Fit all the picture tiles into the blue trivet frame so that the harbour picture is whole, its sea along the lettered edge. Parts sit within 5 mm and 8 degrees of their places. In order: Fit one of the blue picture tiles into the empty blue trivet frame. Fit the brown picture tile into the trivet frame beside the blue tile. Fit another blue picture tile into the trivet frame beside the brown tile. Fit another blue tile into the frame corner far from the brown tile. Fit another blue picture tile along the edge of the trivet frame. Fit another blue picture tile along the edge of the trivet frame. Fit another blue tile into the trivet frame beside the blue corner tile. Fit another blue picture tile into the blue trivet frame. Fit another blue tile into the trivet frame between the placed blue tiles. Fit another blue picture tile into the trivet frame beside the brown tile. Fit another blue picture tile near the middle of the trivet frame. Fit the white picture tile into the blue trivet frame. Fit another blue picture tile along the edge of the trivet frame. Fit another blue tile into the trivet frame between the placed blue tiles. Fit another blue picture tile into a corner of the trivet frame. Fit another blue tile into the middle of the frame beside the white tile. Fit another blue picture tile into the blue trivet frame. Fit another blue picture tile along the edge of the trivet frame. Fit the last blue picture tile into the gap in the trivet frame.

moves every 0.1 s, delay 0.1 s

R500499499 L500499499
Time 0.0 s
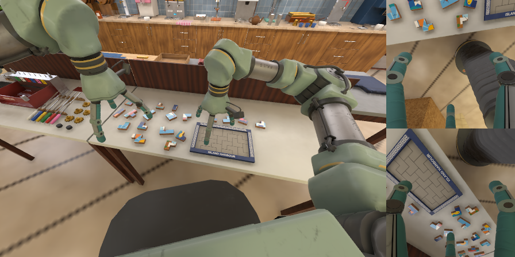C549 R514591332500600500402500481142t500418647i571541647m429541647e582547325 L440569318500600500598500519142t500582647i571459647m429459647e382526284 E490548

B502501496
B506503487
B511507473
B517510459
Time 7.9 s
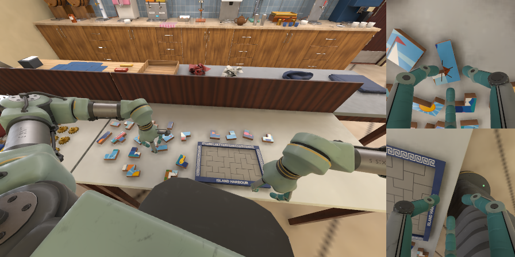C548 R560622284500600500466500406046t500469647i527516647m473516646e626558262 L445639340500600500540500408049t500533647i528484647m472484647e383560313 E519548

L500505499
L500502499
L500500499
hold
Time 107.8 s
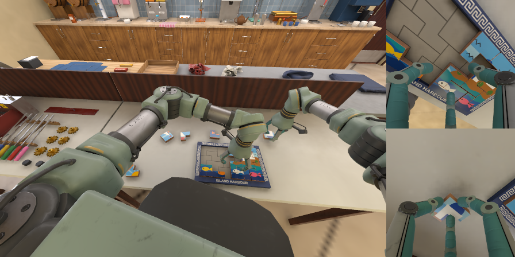C549 R599634354500600500401500483030t500477646i519511646m480512646e604561284 L540634317501600500544499590072t500544647i538478646m462478647e472565334 E519548

R468495484500445500500 L434497534500556500500
R468498483500443500500 L432498534500558500500
R469499482500443500500 L433498534500558501500
R469498483500443500500 L433498534500559501500
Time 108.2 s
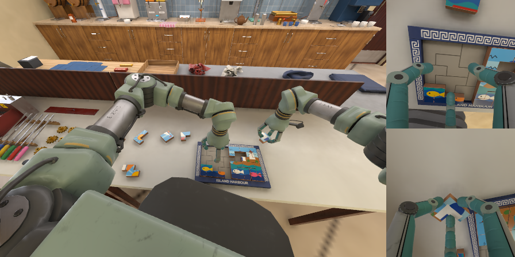C549 R589632349500600500432500427030t500477646i519511646m480511646e608557282 L518632329501600500590499543071t500544647i538478646m462478646e450557338 E519548

R469498483500443500500 L434499534500559501500
R470498483500444500500 L435499533500558500500
R470498483499445501500 L436499533501557500500
R470498484499445501500 L436500533501556500500
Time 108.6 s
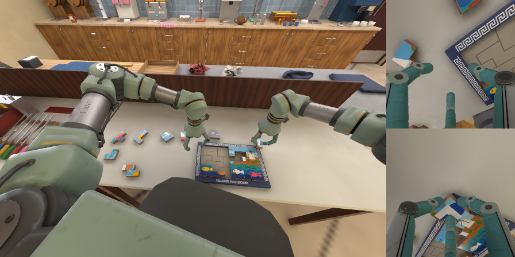C549 R579632343500600500497500400030t500477646i519511646m480511646e609554281 L494632341500600499596499472072t500544647i538478646m462478646e428549337 E519548

R470499484500445501500 L437501532501556501500
R470498484500445500500 L440503531500554501500
R471498483500444500500 L444504529500550501500
R470499483500443500500 L457505522500539500500
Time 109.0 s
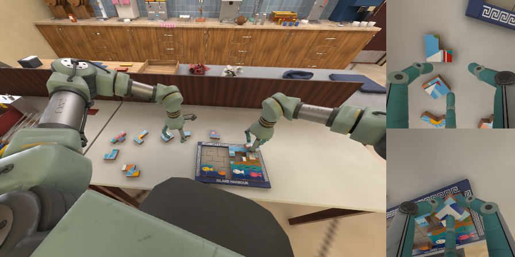C549 R568632337500600500562500421030t500477646i519511646m480511646e608551282 L471633353500600500556500417072t500544647i538478646m462478646e411544331 E519548

R470501483500443501500 L472506513501525500500
R471502484500446501500 L488504505501513500500
R475503485500451501500
R481503488500463500500
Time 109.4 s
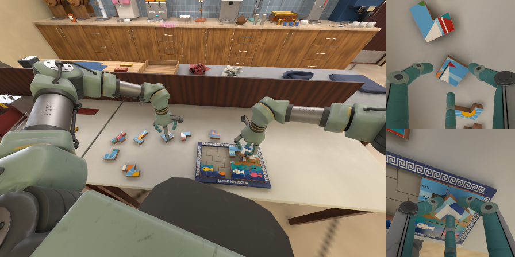C549 R557632332500600500598500480030t500477646i519511646m480511646e605548285 L459636360501600500522500402072t500544647i538478646m462478646e404545328 E519548

R488503492500476500500
R495502495500488500500
hold
hold
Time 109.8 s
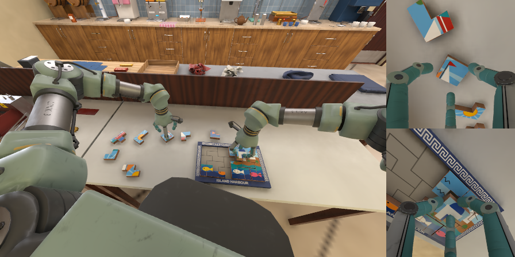C549 R552634329500600500599500517030t500477646i519511646m480511646e602548287 L459636360500600500521500402072t500544647i538478646m462478646e404545328 E519548

hold
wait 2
R501499499 L501498498
R502499499t500511496i486493494m515493494 L502498498
hold
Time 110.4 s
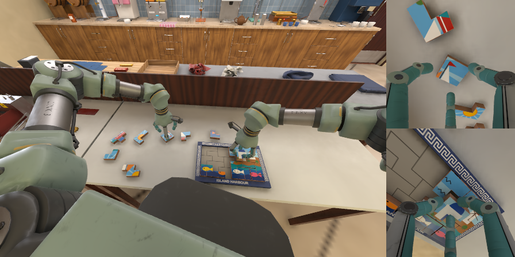C549 R552634328500600500598500518030t500477646i519511646m480511646e602548287 L459636360500600500521500402072t500544647i538478646m462478646e404545328 E519548

hold
hold
R500501499 L500502498
R500503500501501500500 L500506498
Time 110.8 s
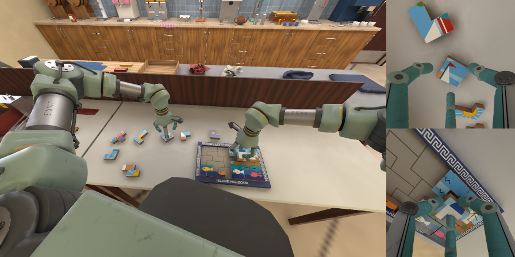C549 R552634328500600500598500517030t500477646i520511646m480512646e602548287 L460636360500600500521500402072t500544647i538478646m462478646e404545328 E519548

R500505500 L500510498
R500504500 L500511499
R500504499 L500510499
R500504499 L500508499
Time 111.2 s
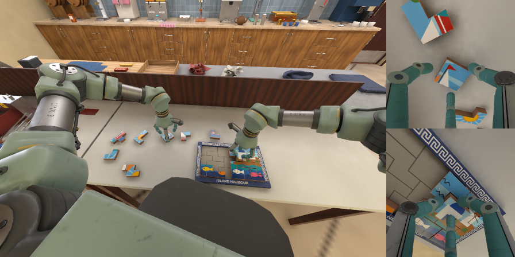C549 R552636329500600500599500517030t500477646i520511646m480512646e602549287 L459640360500600500521500402072t500544647i538478646m462478646e405547328 E519548

L501505498
R502500499 L501503498
hold
hold
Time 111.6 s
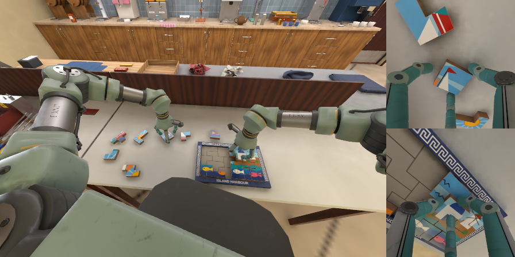C549 R552637329500600500599500517030t500477646i520511646m480512646e602550287 L459642359500600500521500402072t500544647i538478646m462478646e405548329 E519548

hold
R500499499t500507497i489494495m511494495 Lt500496500i497502500m503502500
Rt500503499i496498499m504498499 Lt500495500i496503500m504502500
Rt500499500i501500500m499500500 Lt500495500
Rt500498500i502501500m498501500 Lt500495500i496502500m504502500
Rt500497500i503502500m497502500 Lt500499500i496502500m500500501
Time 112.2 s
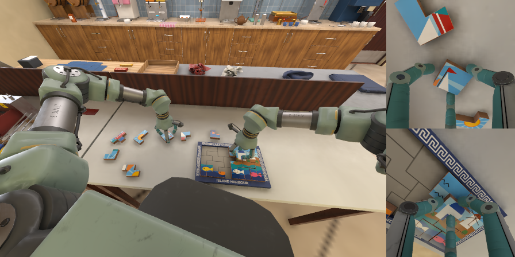C549 R552637329500600501599500517032t500476646i520512647m479512647e602550287 L459642360500600500521500402064t500540647i535480646m465480646e405548329 E519548

Rt500496500i503502500m497502500 Li496502500m499500500
Rt500497500i504502500 Li496502500
Rm498501500 Li496502500
Li496502500
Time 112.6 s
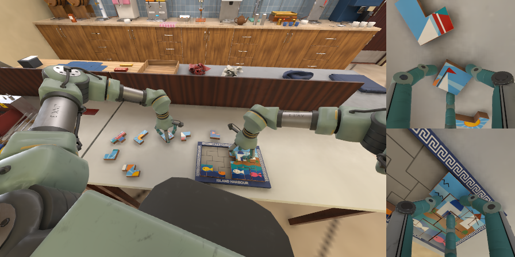C549 R552637329500600500599500517040t500472646i524514647m476514647e602550287 L459642360500600500521500402061t500539647i530482646m464479647e405548329 E519548

Li496502500
Li496502500
Li496502500
Lt500497499i498501499m502501499
Lt500492498i493504497m509505498
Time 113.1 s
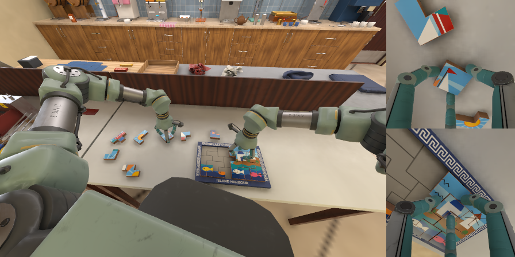C549 R552637329500600500599500517042t500472646i526515647m475515647e602550287 L459642360500600500521500402058t500539647i526485647m464479646e405548329 E519548

Lt500488497i488507495m514508497
Lt500488497i486508494m516510496
R501497498 L500497499
R501489498 L500492499
